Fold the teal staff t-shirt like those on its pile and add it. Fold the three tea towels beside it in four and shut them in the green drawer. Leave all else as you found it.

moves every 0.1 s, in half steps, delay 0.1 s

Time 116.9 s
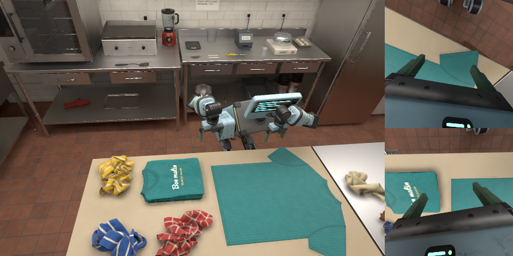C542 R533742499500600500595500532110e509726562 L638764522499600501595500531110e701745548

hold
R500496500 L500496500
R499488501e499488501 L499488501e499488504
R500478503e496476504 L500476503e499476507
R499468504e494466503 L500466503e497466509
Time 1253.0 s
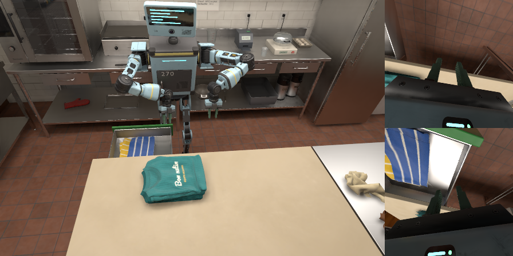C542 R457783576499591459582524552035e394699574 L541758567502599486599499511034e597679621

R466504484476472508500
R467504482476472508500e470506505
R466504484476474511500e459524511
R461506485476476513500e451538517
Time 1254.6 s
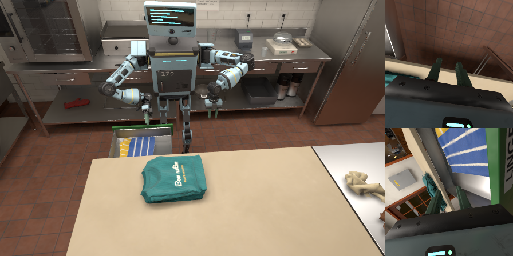C542 R419788581509546412507588547035e357724597 L541758567502599486599499511034e597679621

R464516567486494509500e459544572
R465518572489498506500e460542580
R465522574490498504500e463538586
R468528572490498504500e470534581
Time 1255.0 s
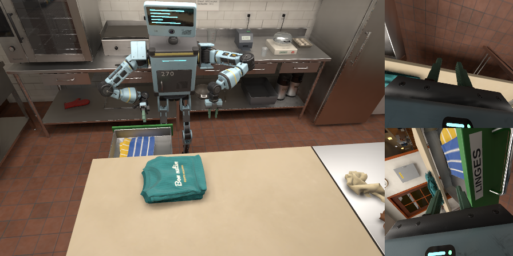C542 R411792596509538408499592538035e348733613 L541758567502599485599499511034e597679621

R475546564496498504500e482534574
R483564553501498501500e492532567
R493578540506500500500e501534557
R498582528507500501500
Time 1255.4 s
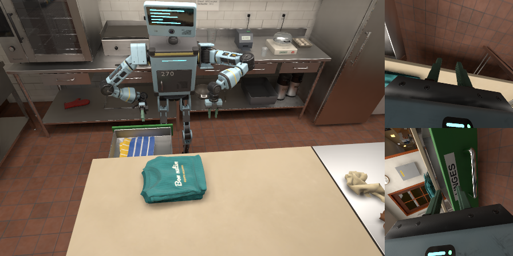C542 R406804609510537408496593536035e344741629 L541758567502599485599499511034e597679621

R500568517507500501500
R503548508506500500500
R502526504
hold
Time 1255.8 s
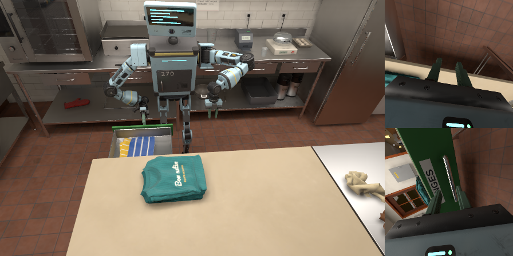C542 R406817613510540409496592540035e348748634 L541758567502599486599499511034e597679621

R500500500
hold
R501502499
R501504493
R501506487
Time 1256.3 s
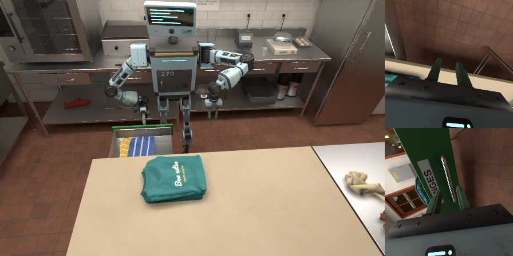C542 R406818612510541409496591540035e348748634 L541758567502599486599499511034e597679621

R502510477
R505514472
R505516469
R502516472501498501500
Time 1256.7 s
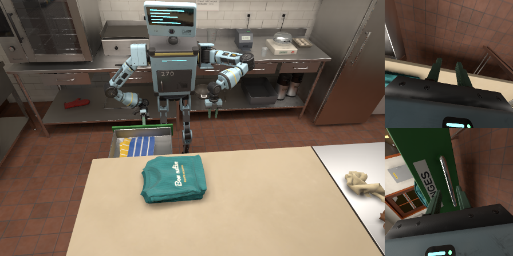C542 R407820607510540409496592540035e349749633 L541758567502599486599499511034e597679621

R502512477
R502510483
hold
hold
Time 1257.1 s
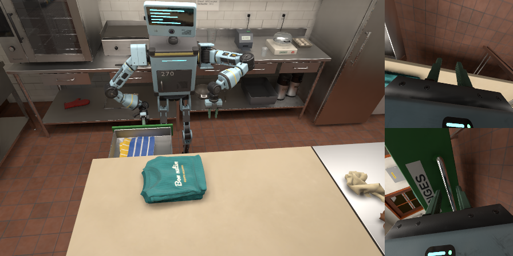C542 R407823602510541409495591540035e350749631 L541758567502599486599499511034e597679621

R500500500500500500465
hold
hold
hold
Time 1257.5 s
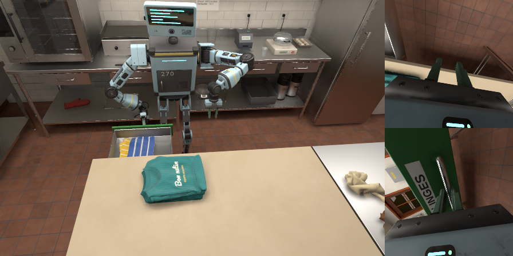C542 R407823603510541409495591541012e350749631 L541758567502599486599499511034e597679621

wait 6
R500498494
R502498483
R503496467
R506496448
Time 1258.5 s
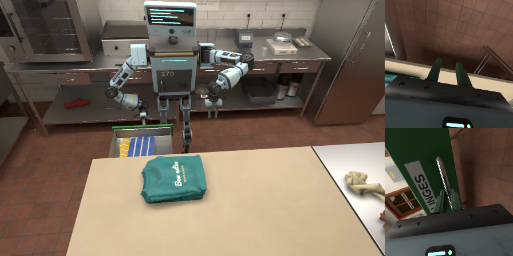C542 R407823602510542410494591541012e350749631 L541758567502599485599499511034e597679621

R505496436
R505496433
R505496436
R507496438
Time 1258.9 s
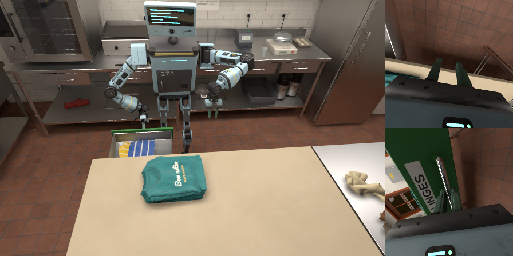C542 R408823591510542410494591542012e350747628 L541758567502599485599499511034e597679621

R505496436
R505496436
R505496436
R505494436
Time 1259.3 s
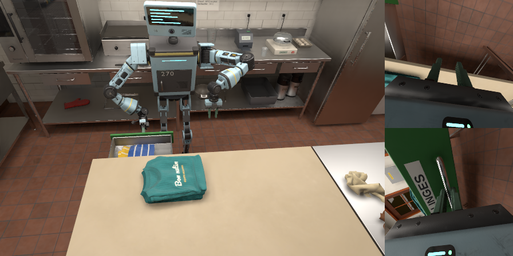C542 R410823580510542410495591542012e351746624 L541758567502599485599499511034e597679621

R505494436
R505494436
R505494436
R505494436
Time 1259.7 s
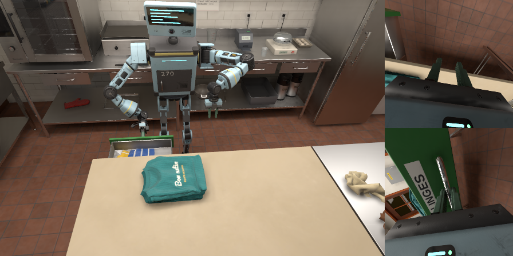C542 R411823568510542410495591542012e352745620 L541758567502599486599499511034e597679621

R505494436
R505494436
R505494436
R505494436
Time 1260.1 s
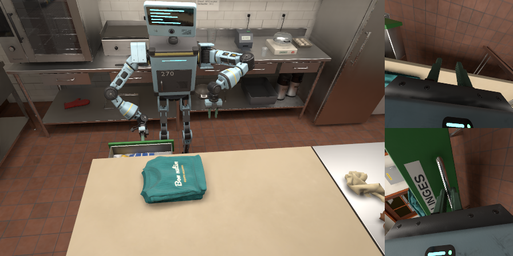C542 R412823557510542410495591542012e354745617 L541758567502599485599499511034e597679621

R505492436
R504492438
R504492435
R504492435
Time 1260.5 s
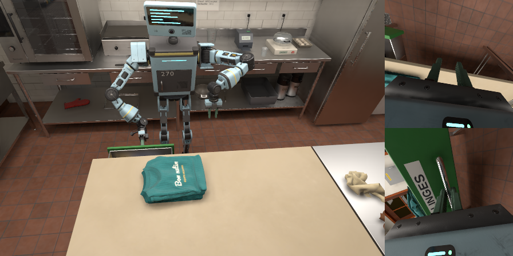C542 R413823546510542410495591542012e357745613 L541758567502599486599499511034e597679621

R504492435
R504492438
R504492438
R503492436
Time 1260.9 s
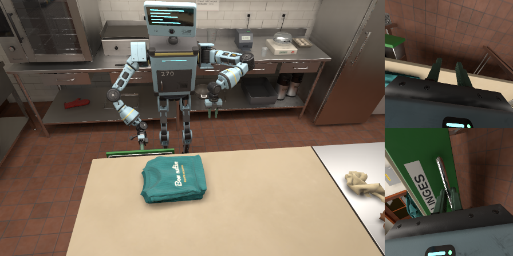C542 R414823535510542410495591542012e361745609 L541758567502599486599499511034e597679621

R504492435496504499500
R503492436
R501492443
R502492455
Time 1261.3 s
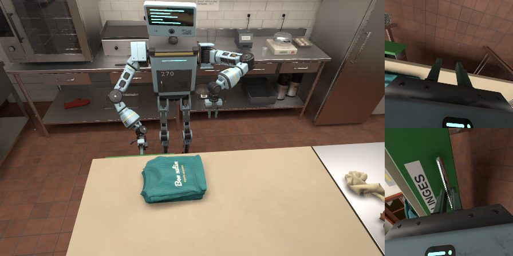C542 R415823523510542410495591541012e367746606 L541758567502599486599499511034e597679621

R501492467
R498492479
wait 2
R497492486
R498492484
R498492482
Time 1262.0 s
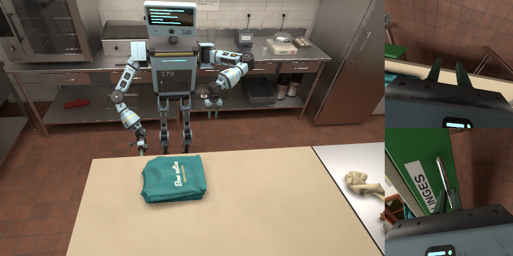C542 R415823520510542410495591541012e369746604 L541758567502599486599499511034e597679621

R498492479
R498492479
R498490479
R498490479
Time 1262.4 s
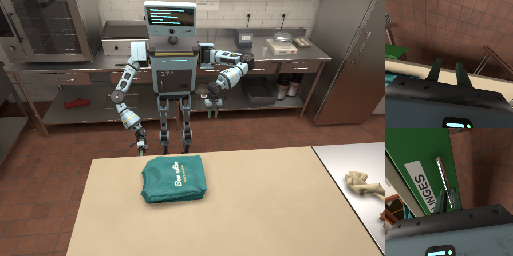C542 R415823518510542410495591541012e370746603 L541758567502599486599499511034e597679621

R499490477
R499490477
R498490479
R498490479
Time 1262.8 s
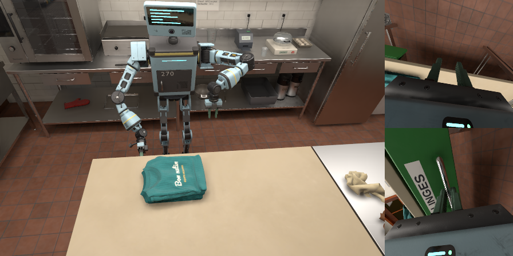C542 R416823516510542410495591541012e371746603 L541758567502599486599499511034e597679621

R498490479
R498490479
R498490479
R498490479
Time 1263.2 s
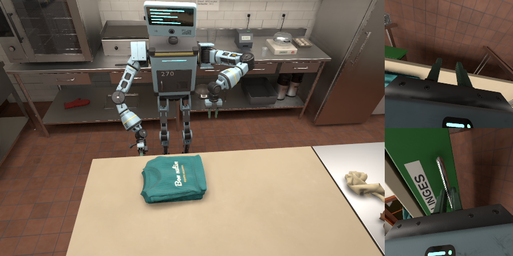C542 R416823515510542410495591541012e372746602 L541758567502599486599499511034e597679621

R498490479
R498490479
R498490479
R499490477
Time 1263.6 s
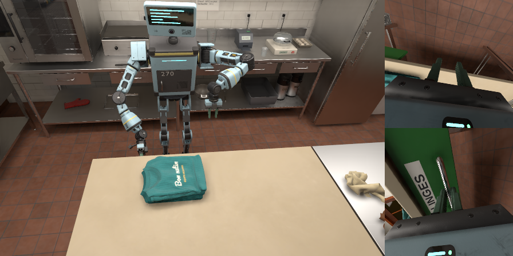C542 R416823513510542410495591541012e373746602 L541758567502599486599499511034e597679621

R498488473
R499488469
R500502497500500500500
hold
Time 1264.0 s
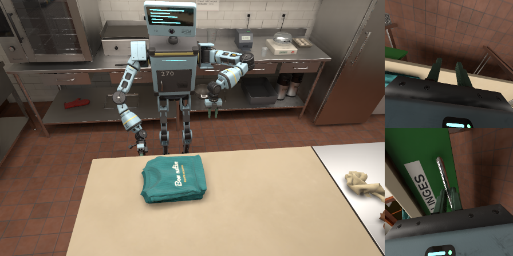C542 R416823513510542410495591542012e374746602 L541758567502599485599499511034e597679621

hold
hold
hold
hold
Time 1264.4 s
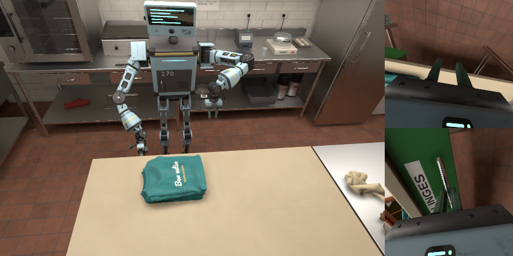C542 R416823513510542410495591542012e374746602 L541758567502599486599499511034e597679621

R500502500
hold
hold
hold
R500500500
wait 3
R500500500500500500512
hold
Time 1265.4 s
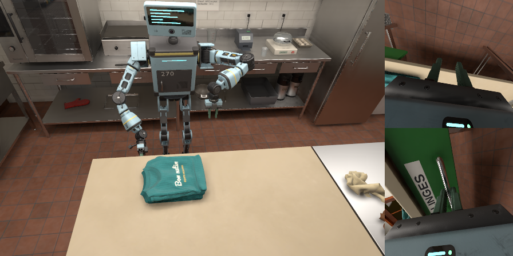C542 R416823513510542410495591542012e373746602 L541758567502599486599499511034e597679621

hold
hold
R500500500500500500512
hold
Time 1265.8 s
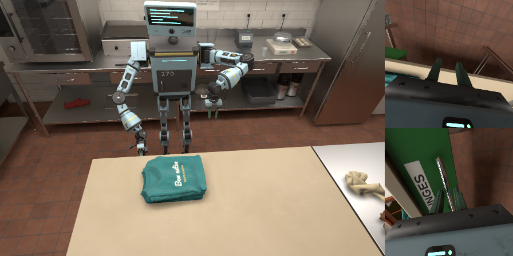C542 R416823513510542410495591542031e373747602 L541758567502599486599499511034e597679621

hold
R499496507
R498490520499500499500
R494484536
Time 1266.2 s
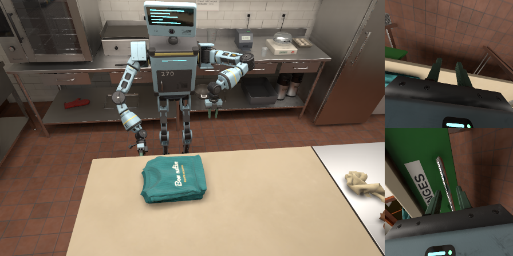C542 R416823514510542410495591542036e373746602 L541758567502599486599499511034e597679621

R493476548499500499506
R493470554
R496468554500502500511
R496468551501500501500e461478512
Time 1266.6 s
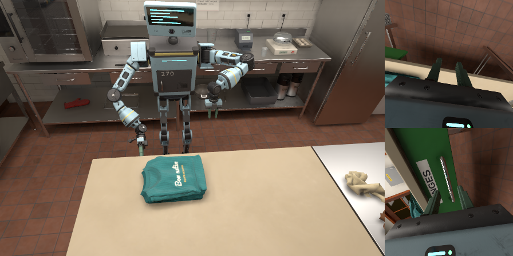C542 R415818525510541410496591541049e364744606 L541758567502599486599499511034e597679621

R496466551504500501508
R496462548
R497462550503500500509
R497458547506500500500
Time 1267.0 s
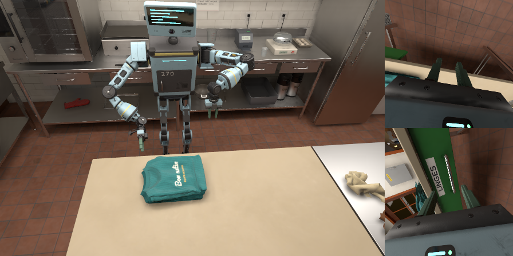C542 R414810536509544411495590543066e355739610 L541758567502599486599499511034e597679621

R497456544506500500510
R498452540506500500500
R498452537507500501509e473468505
R499448533507500501500
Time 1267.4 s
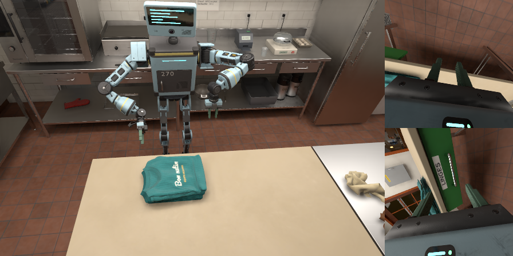C542 R414799546509548413495588548085e348734613 L541758567502599486599499511034e597679621

R499448530507500501509
R498446526510500501500
R498444523510500501504
R502452518507500501500
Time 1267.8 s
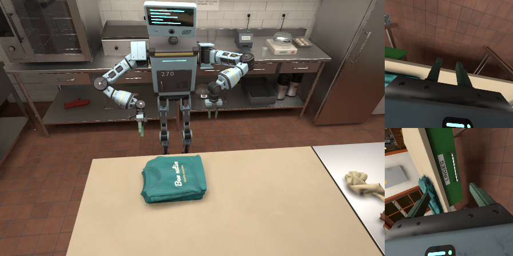C542 R414788553509554417495584554100e342726615 L541758567502599486599499511034e597679621

R502464513504500501500
R500478506503500500500
hold
hold
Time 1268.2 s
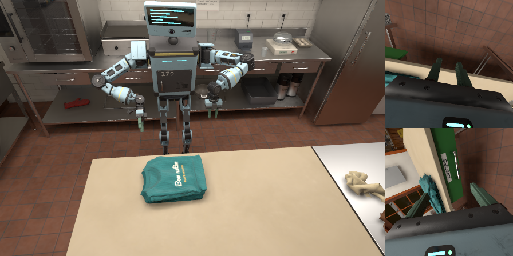C542 R414781556509557418494582557100e340722616 L541758567502599486599499511034e597679621

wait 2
L500500500500500500540
L500500500500500500540
L500500500500500500540
L500500500500500500540
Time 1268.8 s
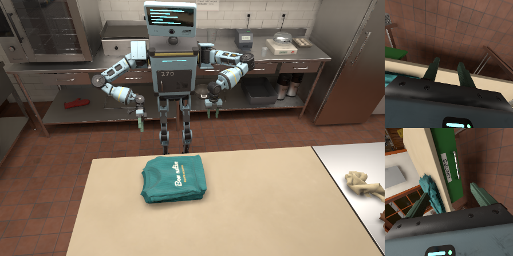C542 R414781555509557418494582557100e340722616 L541758567502599486599499511051e597679621

L500500500500500500539
hold
hold
hold
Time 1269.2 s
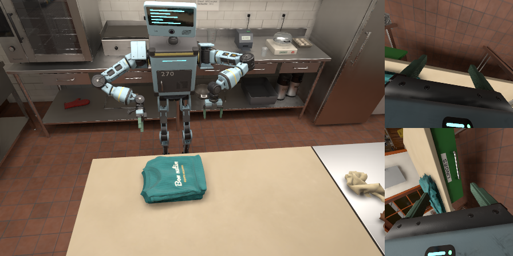C542 R414781555509557418494582557100e340722616 L541758567502599486599499511105e597679621

hold
hold
hold
hold
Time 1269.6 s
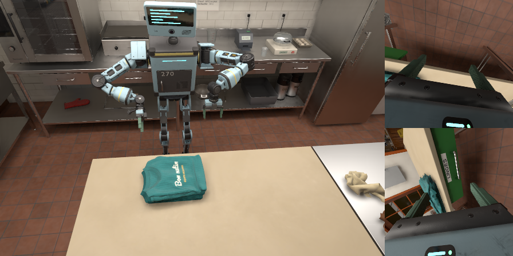C542 R414781555509557418494582557100e340722616 L541758567502599486599499511105e597679621

hold
hold
hold
hold
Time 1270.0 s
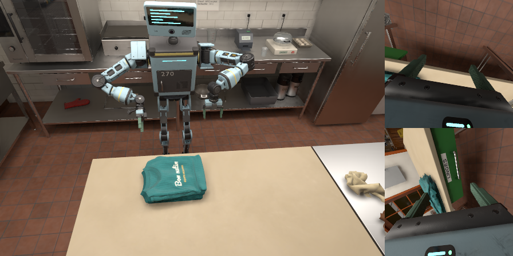C542 R414781555509557418494582557100e340722616 L541758567502599486599499511105e597679621

done
